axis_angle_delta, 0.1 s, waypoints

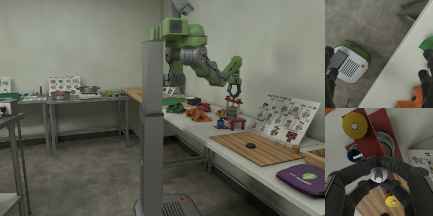R 542 183 238, 0 0 -100, 96 -30 0, 0, tips 19 -6 145, 18 6 146, -18 6 146, -18 -6 146. L 5 618 200, 0 0 -100, 81 59 0, 126, tips 18 74 147, 18 -74 147, -18 -74 147, -18 74 147. Base. Camera -349 -1427 530, 20 96 -22, 98 -21 1

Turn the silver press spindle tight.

right position: 0.0 0.0 0.1; rotation: 0.05 -0.01 1.00 8.6; gripper: 1.3; thumb: -0.1 -0.9 0.1; index: 0.0 1.0 0.1; middle: 0.0 1.0 0.1; ring: 0.0 -1.0 0.1
left position: 0.0 0.0 0.0; rotation: 0.20 0.84 -0.51 0.2
base: 0.0 0.0 0.0
